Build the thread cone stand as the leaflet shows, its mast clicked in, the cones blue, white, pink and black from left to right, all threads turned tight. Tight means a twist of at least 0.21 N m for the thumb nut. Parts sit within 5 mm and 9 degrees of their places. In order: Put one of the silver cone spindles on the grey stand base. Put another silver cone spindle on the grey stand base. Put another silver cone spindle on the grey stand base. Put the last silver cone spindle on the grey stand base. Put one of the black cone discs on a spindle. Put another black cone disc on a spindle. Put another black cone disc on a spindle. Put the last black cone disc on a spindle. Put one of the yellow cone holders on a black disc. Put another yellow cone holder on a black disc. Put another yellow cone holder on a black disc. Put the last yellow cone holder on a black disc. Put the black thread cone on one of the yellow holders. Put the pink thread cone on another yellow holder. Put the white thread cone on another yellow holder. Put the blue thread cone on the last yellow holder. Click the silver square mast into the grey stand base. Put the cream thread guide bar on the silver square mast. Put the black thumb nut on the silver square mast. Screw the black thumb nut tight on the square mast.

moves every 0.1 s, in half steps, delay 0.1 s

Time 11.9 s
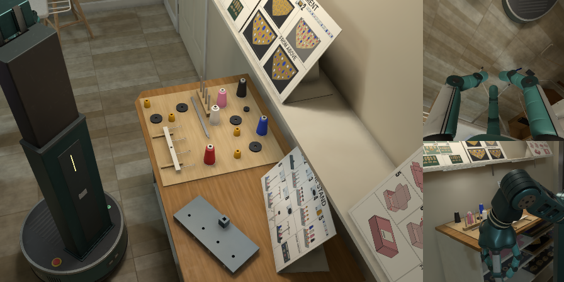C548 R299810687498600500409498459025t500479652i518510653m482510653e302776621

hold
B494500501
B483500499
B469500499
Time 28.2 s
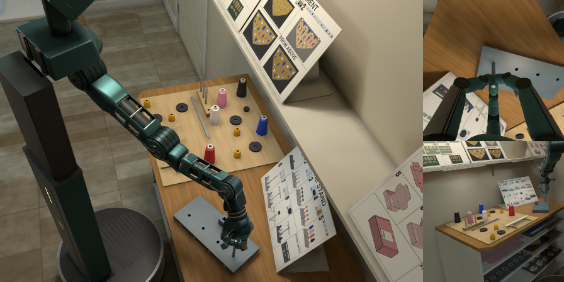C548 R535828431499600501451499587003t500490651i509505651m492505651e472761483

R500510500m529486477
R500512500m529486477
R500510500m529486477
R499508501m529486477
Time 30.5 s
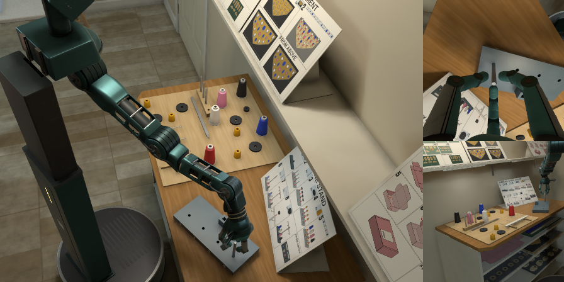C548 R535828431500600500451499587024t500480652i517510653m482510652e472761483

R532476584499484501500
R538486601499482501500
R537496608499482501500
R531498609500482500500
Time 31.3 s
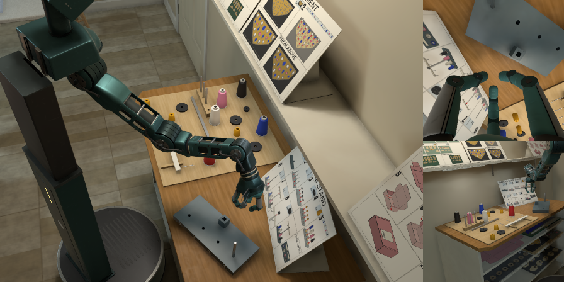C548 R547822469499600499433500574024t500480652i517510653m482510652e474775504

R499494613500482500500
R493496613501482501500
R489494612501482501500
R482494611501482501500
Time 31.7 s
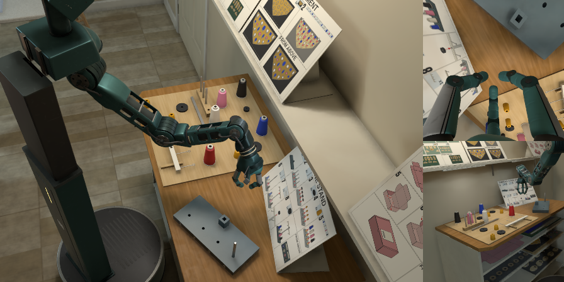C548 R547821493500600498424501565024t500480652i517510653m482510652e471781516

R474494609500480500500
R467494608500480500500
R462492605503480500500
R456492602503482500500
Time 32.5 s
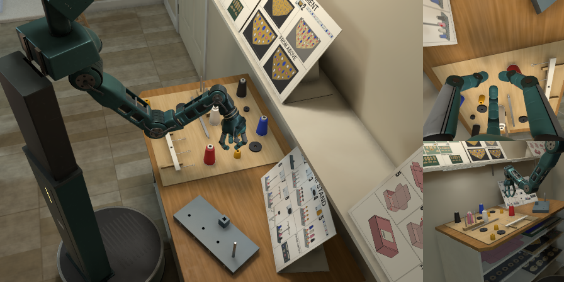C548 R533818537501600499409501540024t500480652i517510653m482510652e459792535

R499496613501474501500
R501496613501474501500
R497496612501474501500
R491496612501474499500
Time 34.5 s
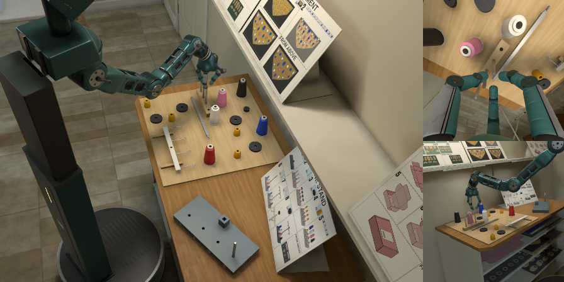C548 R509820630500600500406500466024t500480652i517510653m482510652e451780576

hold
R500514500
R499534499
R500548497
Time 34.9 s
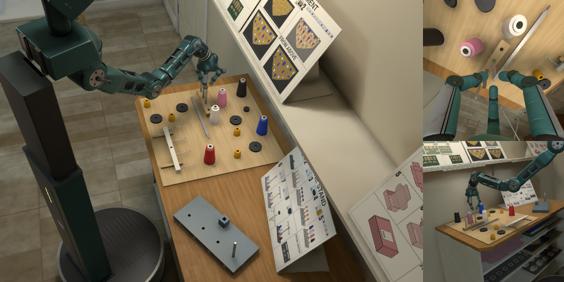C548 R508821630500600500406500466024t500480652i517510653m482510652e450780576

R500548500
R500532500
hold
R500502500
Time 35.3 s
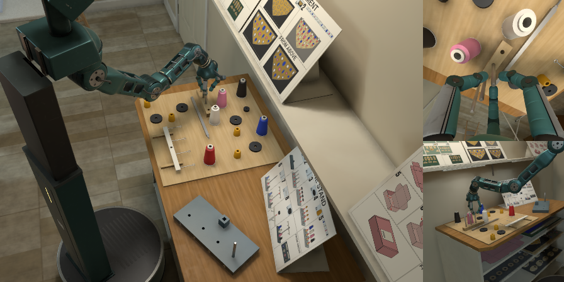C548 R508830630500600500406500466024t500480652i517510653m482510652e449782574

Ri499499500
Rt500504500i495497500m504498500
hold
Rt500504500i495497499m504498500
Rt500504500i495497499m504498500
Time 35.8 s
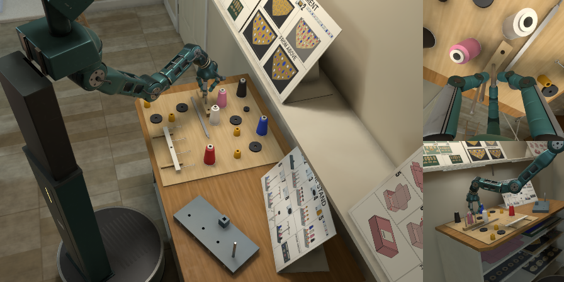C548 R508830630500600500406500466016t500483652i513508653m485509652e449782574

Rt500504500i496497500m504498500
Rt500504500i496498500m504498500
Rt500504500i496498500m504498500
Rt500502499i497498498m503498498
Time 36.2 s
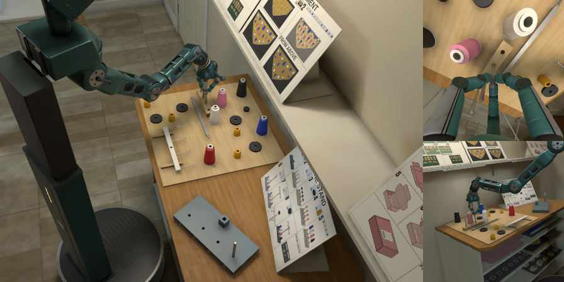C548 R508830630500600500406500466007t500487653i509505653m489507653e449782574

Rt500511494i485492490m515491490
Rt500519488i475486480m525486481
Rt500523485i472484476m529483477
R500498500
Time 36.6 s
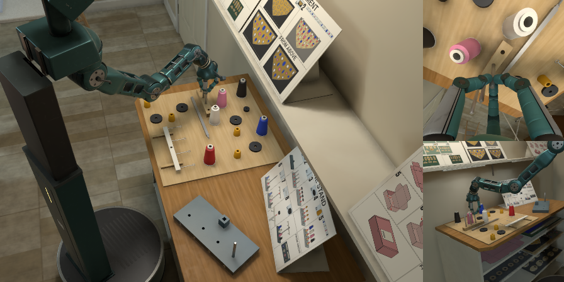C548 R508830630500600500406500466003t500489651i507504651m490506651e449782574

R500490500
R500476500i473485478
R500466500
R500460500
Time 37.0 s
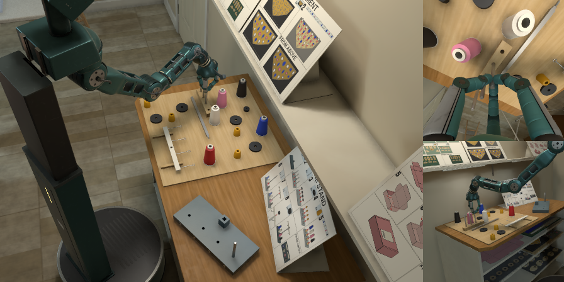C548 R508827630500600500406500466003t500489651i507504651m490506651e450782574

R500458500
R500462500
R500474500
hold
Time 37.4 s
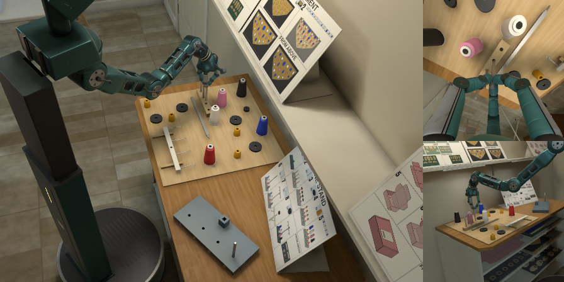C548 R508819630500600500406500466003t500489651i507504651m490506651e451780576

hold
hold
R500488483500504500500
R498474462500510500500
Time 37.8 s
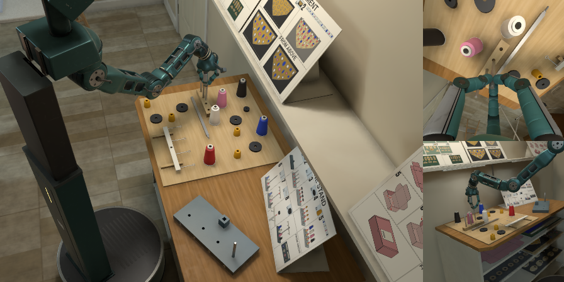C548 R508818629500600500406500467003t500489651i507504651m490506651e451780575

R496460435499518501500
R492450417500524503500
R485446404501526504500
R480448400501526504500
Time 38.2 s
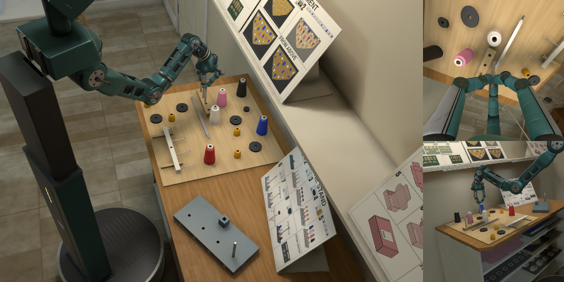C548 R507810616499600501402500479003t500489651i507504651m490506651e450784571

R492456394501528504500
R510468392501532504500
R534482394500534503500
R552494398499532501500
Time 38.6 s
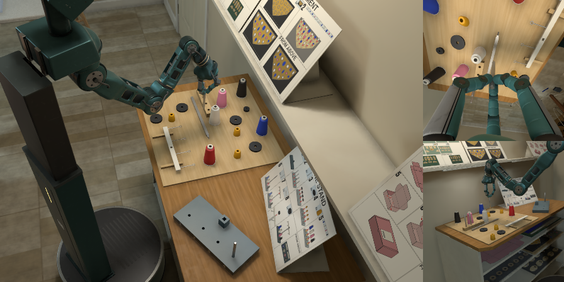C548 R507802594498600504400498500003t500489651i507504651m490506651e452788563

R558498397500532500500
R554498396500532500500
R547498392500532500500
R543498391500532500500
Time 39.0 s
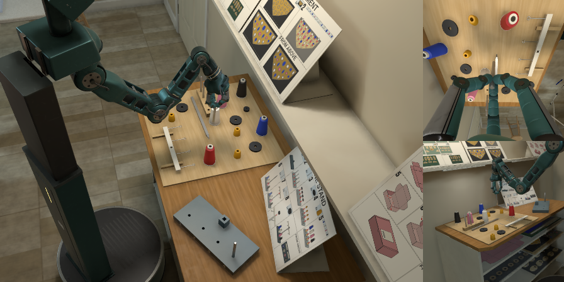C548 R519802570498600505404497526000t500490651i502501648m491505651e459788551

R535500389500532500500
R530500389500532500500
R523500391500530500500t500497502i505503505m499501502
R513500429499518499500t500500502i503502505m501499502
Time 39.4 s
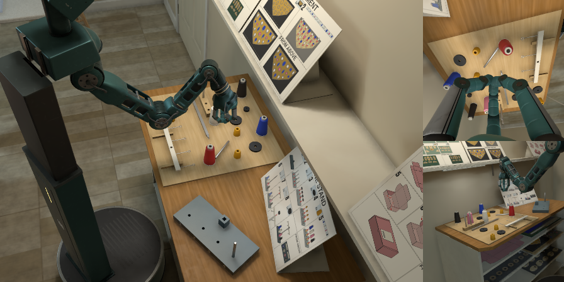C548 R525802550499600506411497545000t500491650i502501648m492504651e463788543

R504500473499508499500i502501504m503498501
Rt500505500m505497499
Rt500506500m505497499
R500500500500500500500t500504500i499500500m503498499
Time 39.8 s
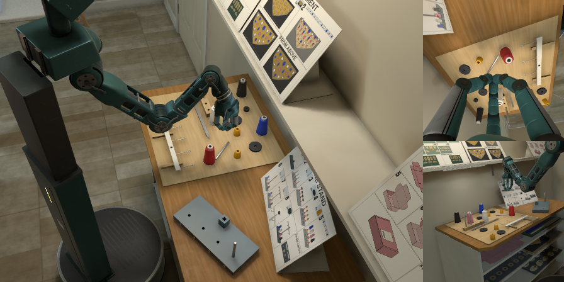C548 R526802543500600506414497551000t500490653i506503653m492505654e464788539

Rt500489504i511507504m490506504
Rt500465506i535520506m468519506
Rt500441502i552530503m451528503
Rt500446497i550529497m452527497
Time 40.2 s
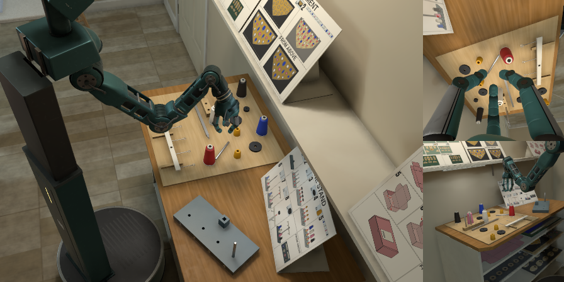C548 R526802543500600506414497551048t500467660i527516659m473516660e464788538

Rt500465494
Rt500482494i519511493m479512493
Rt500490497
R500500500
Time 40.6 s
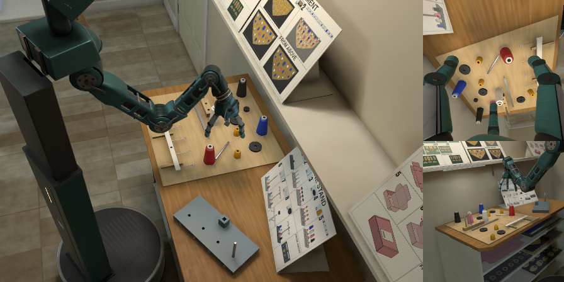C548 R526802543500600506414497551144t500419654i570540654m431540654e464788538

Rt500497499
Rt500498499
R500504506t500507500i496498500m503498500
R502516516500504500500t500514500i491495500m508495500
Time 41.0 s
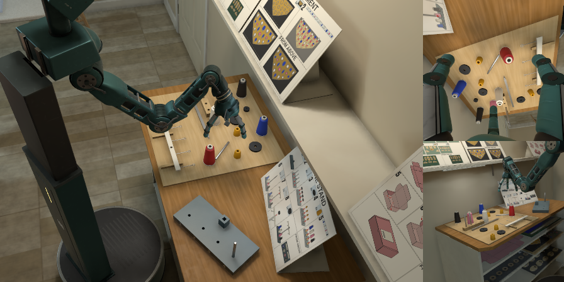C548 R526802543500600506414497551148t500415652i573542652m427542652e464788538

R503530528499508501500i490494500m510494500
R505550547499510501500t500508500i490494500m510494500
R504564562499512501500t500505500i490494500m510494500
R501576568497514500500t500504500i490494500m510494500
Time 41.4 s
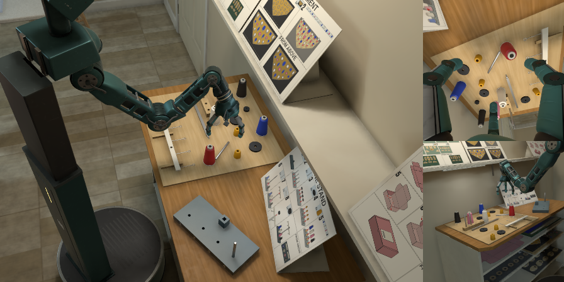C548 R527809550499600505417497555123t500430653i560535653m440535653e462789541

R502580566494510500500t500505500i490494500m510494500
R506586559494498497500t500507500i490494500m510494500
R515588551496488499500t500508500i490494500m510494500
R516588541499482499500t500508500i490494500m510494500
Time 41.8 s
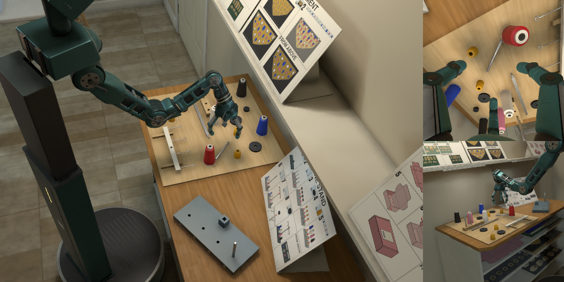C548 R528827564500600501419499558098t500438653i547527653m452527653e458791547

R517580531499482499500t500508500i490494496m510494496
R510566515t500509500i490494491m510494491
R504546504t500509499i490494486m510494486
R500522500t500511497i490494488m510494488
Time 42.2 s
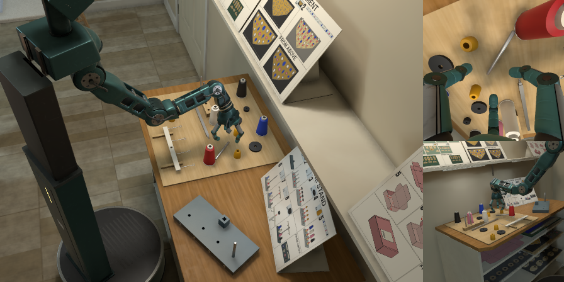C548 R531843569499600500414499550066t500450653i532518643m468518643e457791549

R500506500t500512491i491495493m510494493
Rt500511489i491495498m509495498
Rt500512488i495497499m505497499
Rt500510492i495497499m505497499
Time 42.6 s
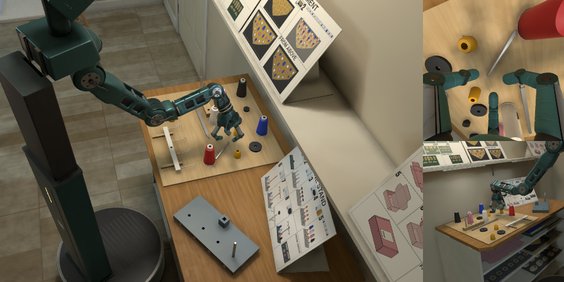C548 R531844569500600500414500550039t500466640i521512637m479512637e456791549

Rt500508496i497498500m503498500
Rt500506499m502499500
Rt500505500
Rt500505500
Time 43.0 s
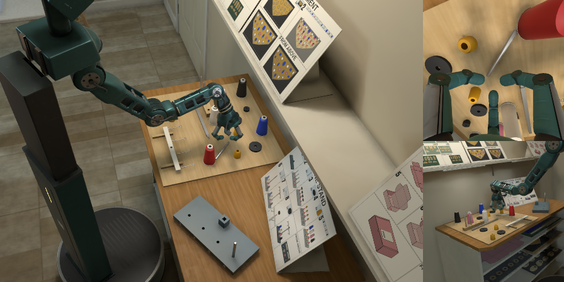C548 R531844569500600500414500550028t500476637i518511637m481511637e456791549

Rt500503499i498499499m502499499
Rt500504498i495497497m505497497
R500512500t500501500i501500500m499500500
R499530499500498500500i502501501m498501501
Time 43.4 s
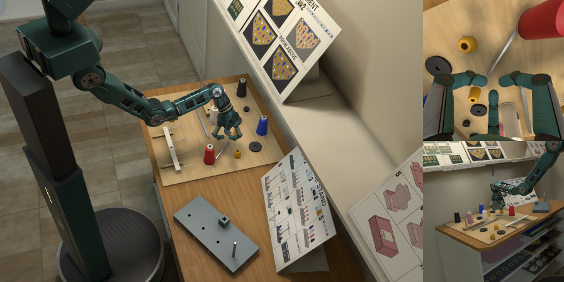C548 R531844569500600500414500550021t500480635i516509635m484509635e456791549

R500544497t500499501
R500550497
R500544500
R500536500
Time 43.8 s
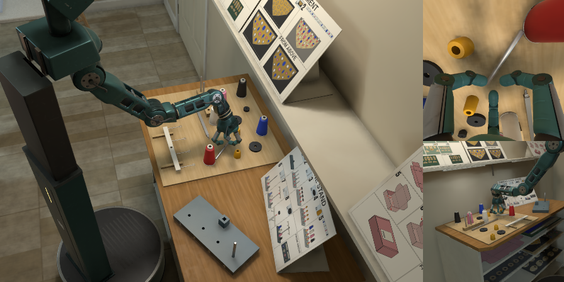C548 R531853568499600500413499550026t500479636i518510636m482511636e456791549

R500522500
R500510500
hold
hold
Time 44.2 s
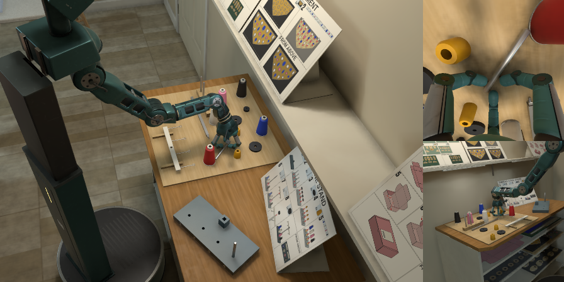C548 R531857568500600500413500550026t500479636i518511636m482511636e457791549

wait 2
Rt500501500
R500502500t500505500i496498500m504498500
Rt500505500
R500500500t500504500i496497500m504498500
Rt500504500i496497500m504498500
Rt500504500i496497500m504498500
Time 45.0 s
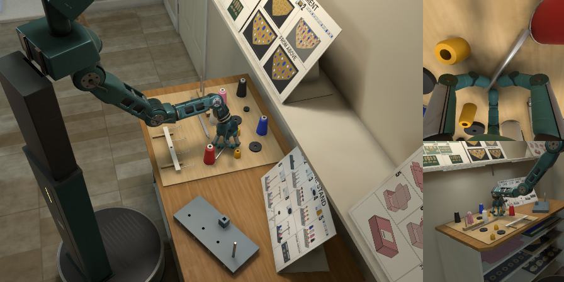C548 R531857568500600500413500550017t500484636i515508637m485509636e457791549

Rt500501500i495497500m504497500
Rt500499500i495497499m505497500
Ri494497498m505497499
Ri494497498m503498499
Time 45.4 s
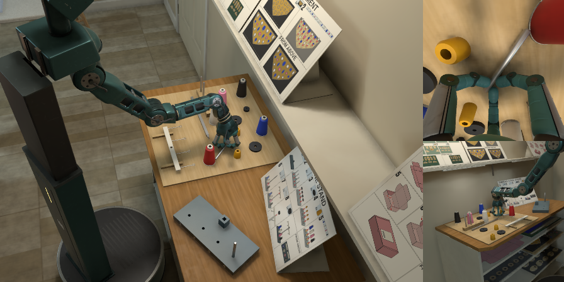C548 R531857568500600500413500550011t500485637i511506638m489507637e456791549

R500502500i494497499m500500499
Ri497498499m501499499
Rt500504498i497498497m504498498
Rt500505497i495497495m505497496
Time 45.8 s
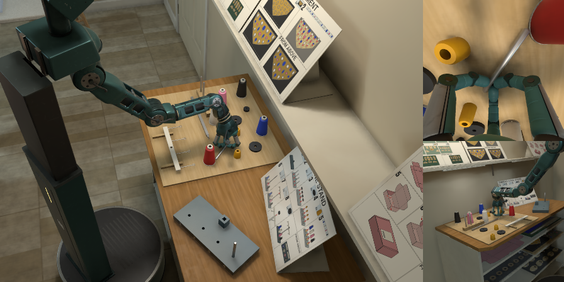C548 R531857568500600500413500550008t500483637i508505638m491505637e456791549

hold
hold
hold
hold
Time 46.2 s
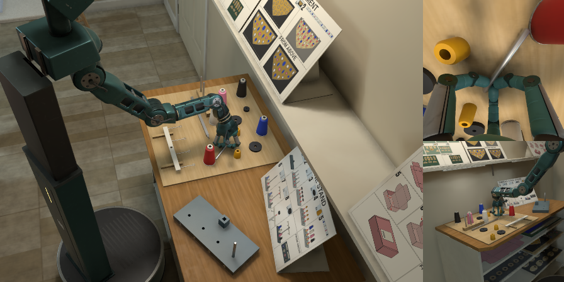C548 R531858568500600500413500550007t500483637i508504637m492505636e456791549

hold
R500502500
hold
hold
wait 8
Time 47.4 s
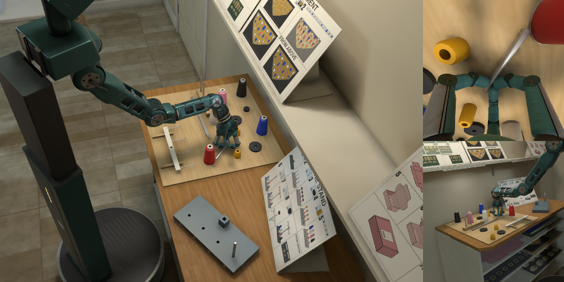C548 R531858568500600500413500550007t500483637i508504637m492505636e456791549

R500492500
R500486500
R500480500
R500480500
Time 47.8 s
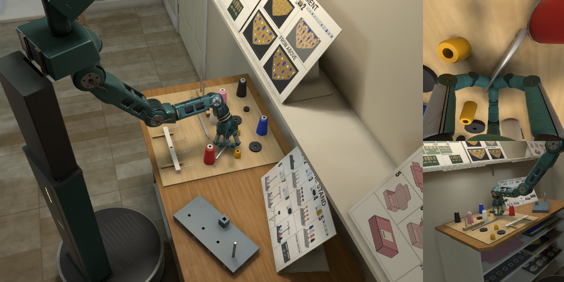C548 R531856568500600500413500549007t500483637i508504637m492505636e456791549

R500478500
R500476500
R500470500
R501462501
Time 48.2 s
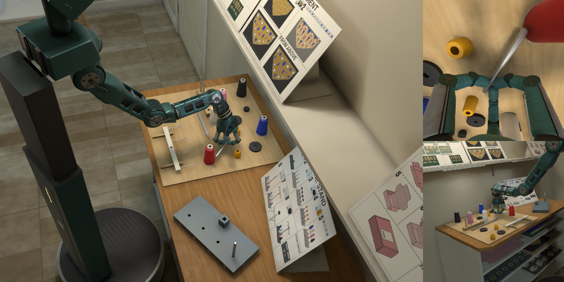C548 R531851568500600500413500550007t500483637i508504637m492505636e456792549

R500458500
R500458500
R500474500
hold
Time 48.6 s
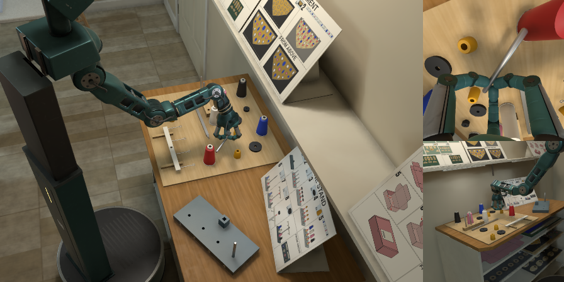C548 R531843568500600500413500550007t500483637i508504637m492505636e456792549

hold
R506498489501504496500
R510494476503510489500
R515490462504518484500
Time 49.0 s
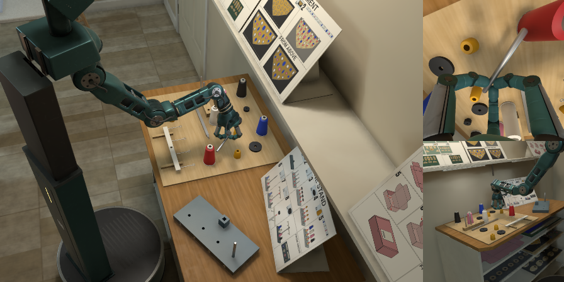C548 R532842566503600501415502552007t500483637i508504637m492505636e455792548

R521488453505524480500
R523486445508526477500
R522484440508528474500
R518480439508528474500
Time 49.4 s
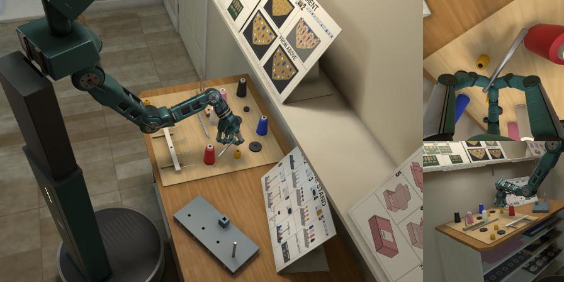C548 R537839555520598504427512567007t500483637i508504637m492505636e452796542

R516478438507526473500
R515474436507526473500
R512474436507526473500
R508470435507526473500
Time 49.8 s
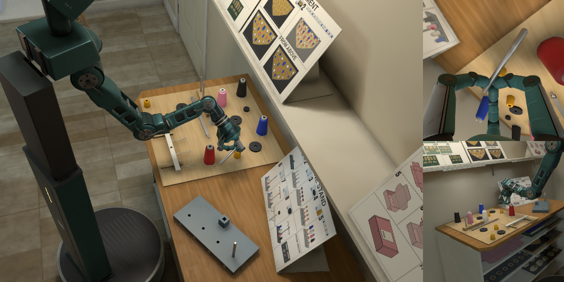C548 R541834542539592504444520581007t500483637i508504637m492505636e446800537

R503468433507526473500
R502464432507526473500
R498464434505524472500
R494460432505524472500
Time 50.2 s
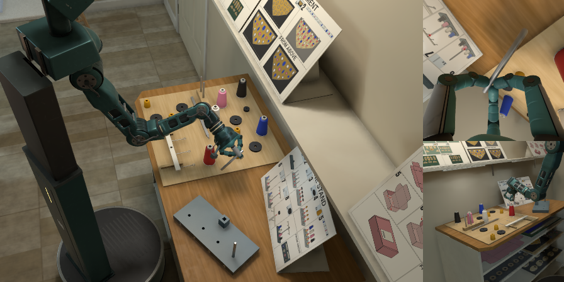C548 R542828530555584501462524589007t500483637i508504637m492505636e442802533

R489458431505524472500
R486456431504524470500
R482454432504524470500
R478450434504522470500
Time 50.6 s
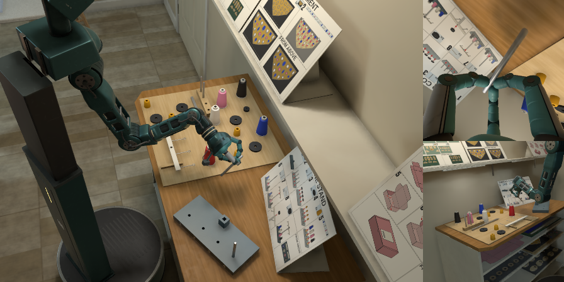C548 R540819515571570493483526595007t500483637i508504637m492505636e435805530

R477450432504522470500
R476462427504524470500
R483474422502526472500
R492490417502526472500
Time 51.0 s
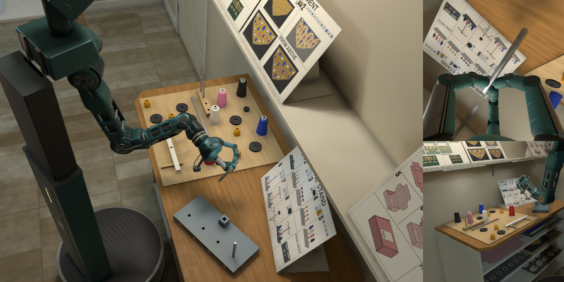C548 R535809500582554482504524597007t500483637i508504637m492505636e429807527

R497504411501526473500
R496512407501526473500
R493514404500526472500
R485518401501526470500
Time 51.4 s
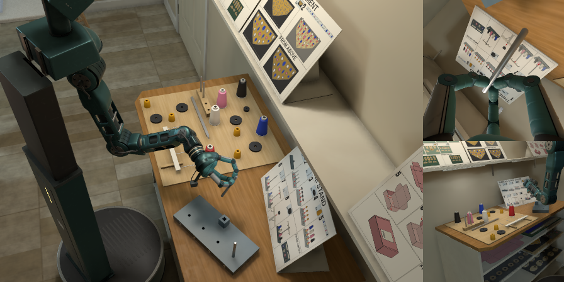C548 R535810478587536466529519594007t500483637i508504637m492505636e426808524

R479522401501524467500
R471528401501520467500
R463534403501518467500
R458540411505514469500
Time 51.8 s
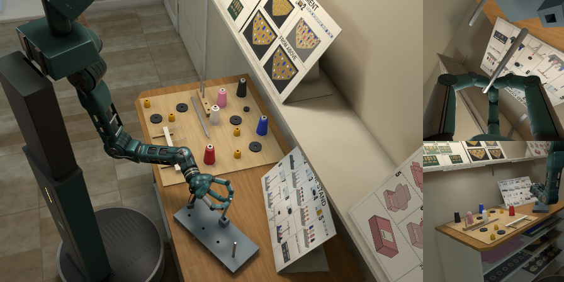C548 R529815457587516453546510588007t500483637i508504637m492505636e424808521

R459548424505512472500
R473550454503508483500
R490544482501504493500
R497526497
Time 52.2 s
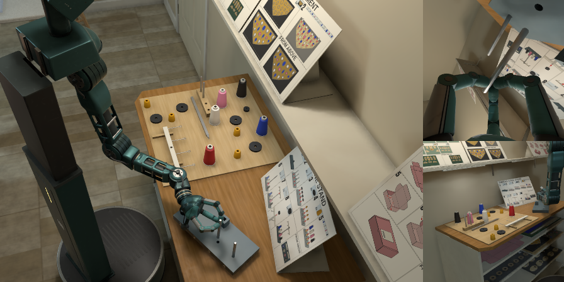C548 R523824446586505449551501586007t500483637i508504637m492505636e424808519

R500510500
hold
hold
hold
R500502500
